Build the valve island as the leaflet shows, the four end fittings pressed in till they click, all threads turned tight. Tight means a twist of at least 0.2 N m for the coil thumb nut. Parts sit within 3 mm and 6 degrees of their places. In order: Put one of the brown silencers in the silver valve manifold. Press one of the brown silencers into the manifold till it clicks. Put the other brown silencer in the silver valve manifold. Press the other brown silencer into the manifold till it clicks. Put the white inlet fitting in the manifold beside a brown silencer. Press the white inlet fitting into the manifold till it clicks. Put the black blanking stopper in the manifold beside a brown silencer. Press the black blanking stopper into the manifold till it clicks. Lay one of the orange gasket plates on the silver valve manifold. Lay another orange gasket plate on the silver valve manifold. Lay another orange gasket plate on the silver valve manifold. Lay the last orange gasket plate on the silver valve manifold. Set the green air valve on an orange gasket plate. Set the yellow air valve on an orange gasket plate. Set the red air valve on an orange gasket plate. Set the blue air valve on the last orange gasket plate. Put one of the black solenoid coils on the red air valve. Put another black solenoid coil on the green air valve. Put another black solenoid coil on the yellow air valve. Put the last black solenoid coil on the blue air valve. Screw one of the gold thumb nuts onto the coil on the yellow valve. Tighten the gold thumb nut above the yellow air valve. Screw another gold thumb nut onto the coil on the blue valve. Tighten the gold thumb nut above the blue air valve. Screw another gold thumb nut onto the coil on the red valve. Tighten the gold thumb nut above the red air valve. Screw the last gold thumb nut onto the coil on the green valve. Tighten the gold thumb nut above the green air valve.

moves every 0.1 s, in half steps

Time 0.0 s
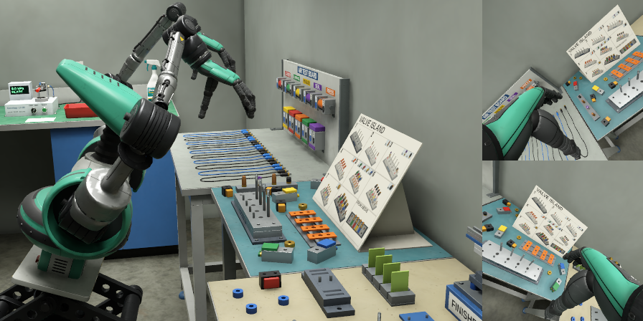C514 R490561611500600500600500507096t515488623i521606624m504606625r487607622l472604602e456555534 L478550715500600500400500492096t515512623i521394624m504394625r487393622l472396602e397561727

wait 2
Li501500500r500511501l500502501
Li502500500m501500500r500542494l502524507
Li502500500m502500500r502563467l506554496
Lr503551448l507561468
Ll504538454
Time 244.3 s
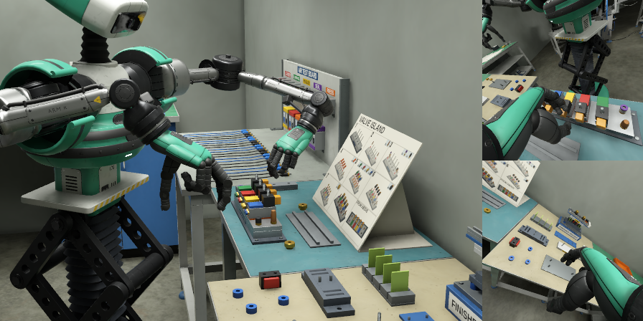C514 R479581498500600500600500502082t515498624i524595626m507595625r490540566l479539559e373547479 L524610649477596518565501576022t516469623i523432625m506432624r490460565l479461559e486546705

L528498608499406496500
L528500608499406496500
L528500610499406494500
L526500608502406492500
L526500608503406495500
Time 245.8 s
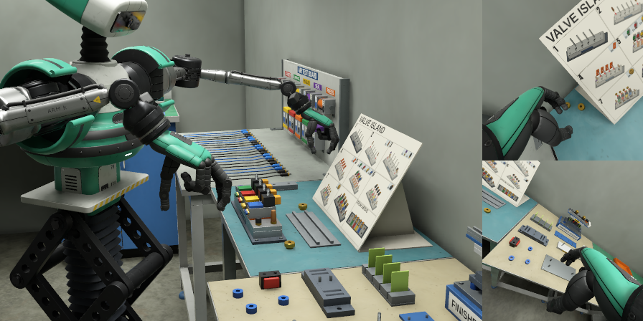C514 R479581498500600500600500502082t515498624i524595626m507595625r490540566l479539559e373547479 L565610709499600492400500509032t515477624i524430625m506429625r490460566l479461560e459546721

L584546452515502499500
L556566467511502498500
L533576478508502500500
L515572489
L506556493
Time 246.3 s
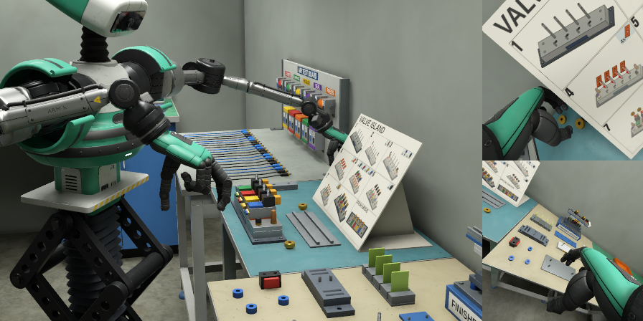C514 R479581498500600500600500502082t515498624i524595626m507595625r490540566l479539559e373547479 L578625702500600500400500509032t515477624i524430625m506429625r490460566l479461560e475550714

L501534496
hold
hold
hold
hold
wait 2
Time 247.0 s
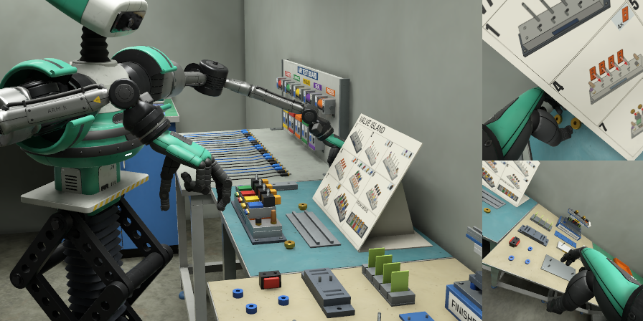C514 R479581498500600500600500502082t515498624i524595626m507595625r490540566l479539559e373547479 L578629702500600500400500509032t515477624i524430625m506429625r490460566l479461560e476551713

L496516499
L494534499
L494546499
L498544500
L498536500
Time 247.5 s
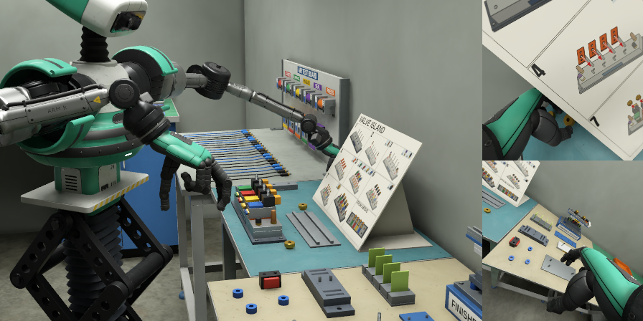C514 R479581498500600500600500502082t515498624i524595626m507595625r490540566l479539559e373547479 L577638701500600500400500510032t515477624i524430625m506429625r490460566l479461560e477553711

L498526498
L500514500
L500504500
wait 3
Lt500497500i500502500m500503500
Lt500495500i500504500m500505500
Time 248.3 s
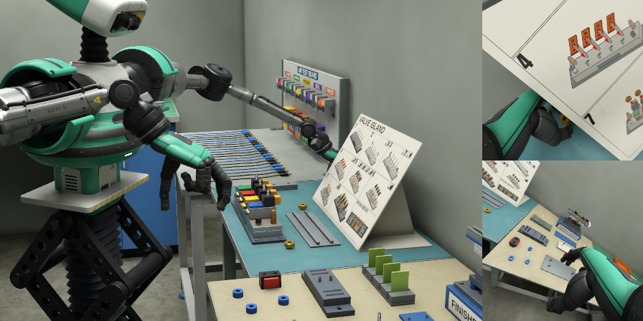C514 R479581498500600500600500502082t515498624i524595626m507595625r490540566l479539559e373547479 L577640701500600500400500509031t515476624i524431625m506430626r490460566l479461560e478554711

Lm500505500
Lt500496500i500504500m500505500
Lt500496500i500504500m500505500
Li500504500m500506500
Lt500501500i500504500m500501499
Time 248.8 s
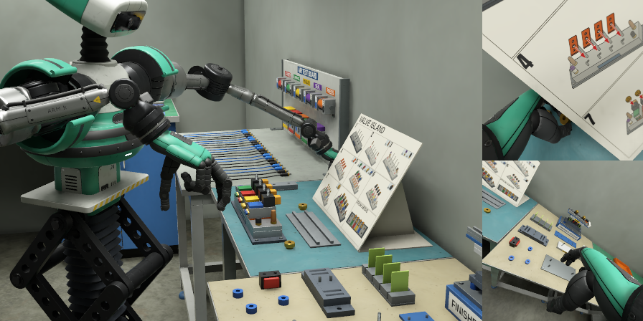C514 R479581498500600500600500502082t515498624i524595626m507595625r490540566l479539559e373547479 L577640701500600500400500509020t515472625i524436625m506437626r490460566l479461560e478554711

Lt501493498i499502499m500503498l500500499
Lt502484495i498505498m500506496r500500497l500500497
Lt502477492i498508497m500510496l501500497
L500496500t502479493r500500497
L500478500i499510497r500500497l501499498
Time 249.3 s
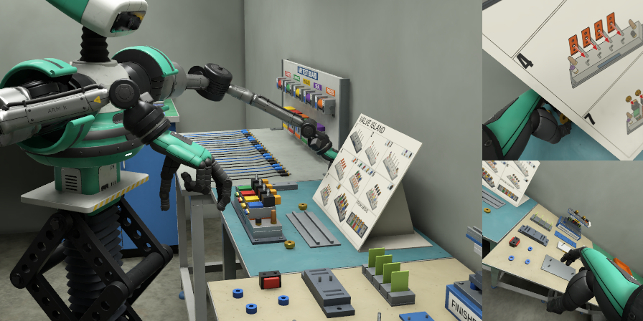C514 R479581498500600500600500502082t515498624i524595626m507595625r490540566l479539559e373547479 L577640701500600500400500509017t515469624i524437625m507438625r490460563l479461557e478554711

L498454502t501481494m499510496l501500498
L491432504r500500497l500500498
L478420510r500500497l500500498
L455420521
L432422530r500499497l500499498
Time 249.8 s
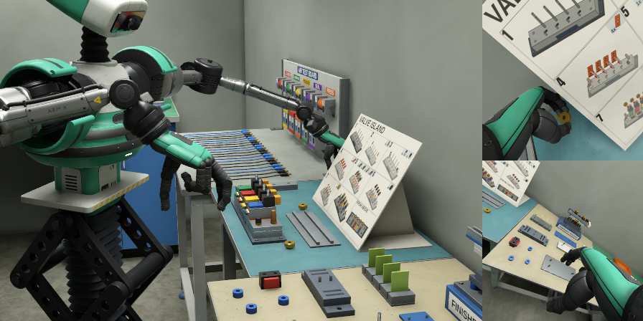C514 R479581498500600500600500502082t515498624i524595626m507595625r490540566l479539559e373547479 L573624703500600500400500510017t515469624i524437625m506438625r490460559l479460554e470549717

L416428537e405480541
L411428534e398488535
L409430515500506502500r500499499l500499499e396494527
L412428491498510502500
L424434455498518502500
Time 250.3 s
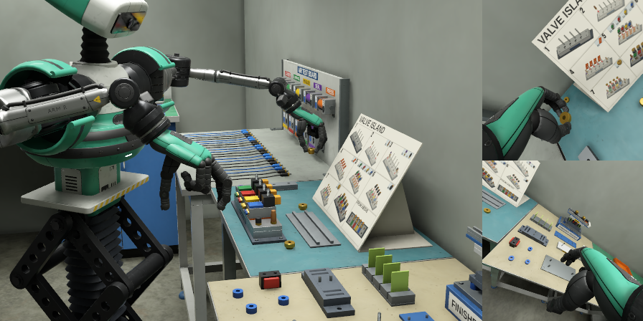C514 R479580498501600500600499502082t515498624i524595626m507595625r490540566l479539559e373547479 L552606708501600500401501512017t515469624i524437625m506438625r490459557l478459552e445545725

L438444425500522502500r499499499l500499499
L456454401500524502500
L468462391500526502500
L475466386500526502500e510504500
L475466386500526502500e518506500
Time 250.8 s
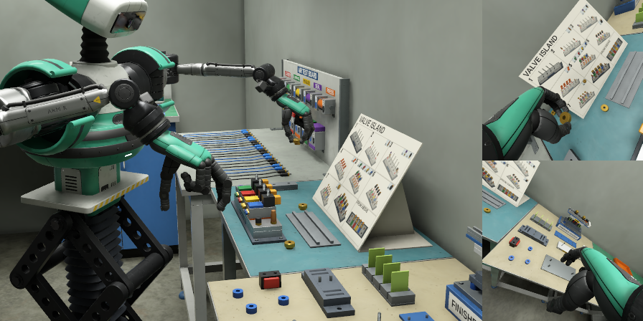C514 R479581498500600500600500502082t515498624i524595626m507595625r490540566l479539559e373547479 L540595686500600501405500532017t515469624i524437625m506438625r490458556l478458551e439544725

L475466388498526502500e525506499
L473466388498526502500
L475466388500526500500
L475468388500526500500
L476468391500524500500
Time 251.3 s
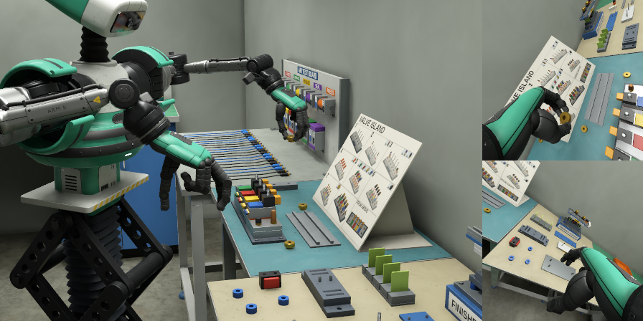C514 R479581498500600500600500502082t515498624i524595626m507595625r490540566l479539559e373547479 L533586658500600501415500552017t515469624i524437625m506438625r490458556l478458551e448545724

L479470399498522502500
L482476422498518500500
L487484446498512500500
L492490472500506500500
hold
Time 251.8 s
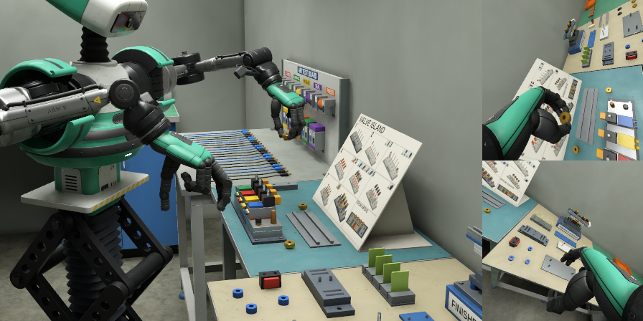C514 R479581498500600500600500502082t515498624i524595626m507595625r490540566l479539559e373547479 L529581640500600500422500563017t515469624i524437625m506438625r490458556l478458551e458544722

hold
hold
B499499503
B497494514
B495488529
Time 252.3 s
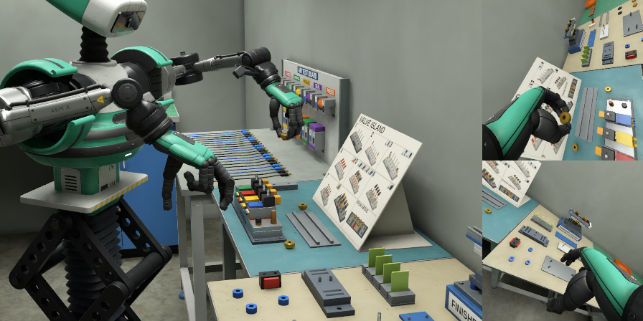C514 R481581499500600499600500504082t515498624i524595626m507595625r490540566l479539559e373547478 L528581642500600500421500561017t515469624i524437625m506438625r490458556l478458551e456544722

B492481545
B490476558
B488471568
B487469575
B487468578
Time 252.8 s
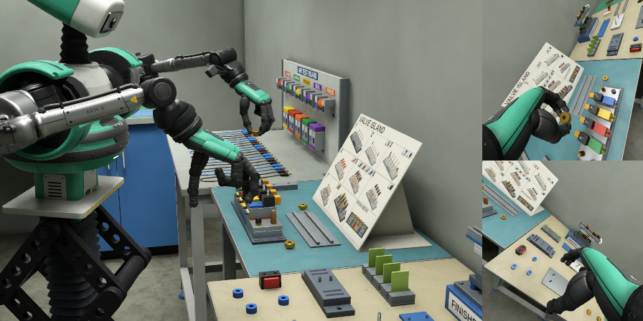C514 R490581504501600500597500523082t515498624i524595626m507595625r490540566l479539559e391547463 L509581654500600500411500545017t515469624i524437625m506438625r490458556l478458551e422544718

B487468577
L502500500t501481494i498510497m500509497r500499500 B488470573
B489473565
B491478555
B492483541
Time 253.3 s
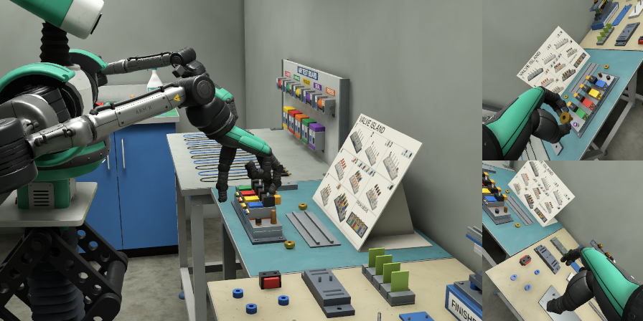C514 R502581514501600500589499546082t515498624i524595626m507595625r490540566l479539559e415547450 L484581664500600500403500522017t515469624i524437625m506438626r490457556l478458551e385544706

B495490526
hold
hold
hold
hold
